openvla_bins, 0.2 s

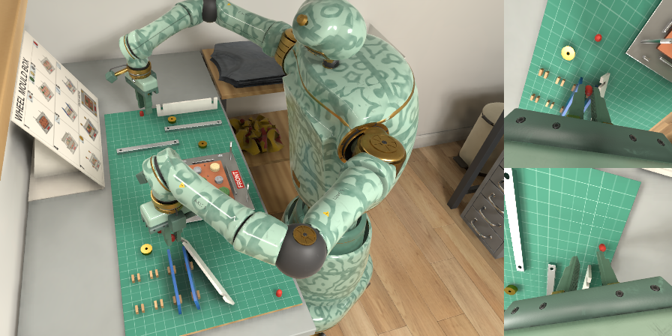R -335 -191 1312, -6 71 70, -67 -55 50, 31. L -178 156 940, -7 72 70, 84 -33 43, 12. Base. Camera 867, 6 -71 -70

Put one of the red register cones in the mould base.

117 124 139 128 128 128 71 143 100 153 129 116 118 0 128 128 128
